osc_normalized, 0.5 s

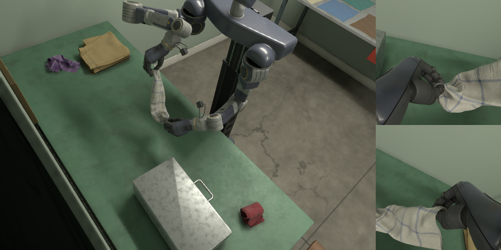R 408 -92 1173, 9 -2 -100, 96 -25 9, 0, tips 16 48 121, 22 58 126, 4 53 123, -13 51 122, -28 53 109. L 429 60 991, 3 -87 -50, -100 -4 1, 0, tips 15 -48 121, 21 -59 126, 5 -57 125, -13 -53 122, -27 -54 109. Base. Camera 936 664 2041, -43 -40 -80, -77 63 10

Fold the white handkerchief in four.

[-0.001, 0.005, 0.004, 0.000, 0.000, 0.000, 1.00, 0.000, 0.000, 0.000, 0.000, 0.000, 0.000, 0.000, 0.000, 0.000, 0.000, 0.000, 0.000, 0.000, 0.000, 0.000, 0.002, 0.010, 0.002, 0.000, 0.000, 0.000, 1.00, 0.000, 0.000, 0.000, 0.000, 0.000, 0.000, 0.000, 0.000, 0.000, 0.000, 0.000, 0.000, 0.000, 0.000, 0.000, 0.000, 0.000, 0.000]
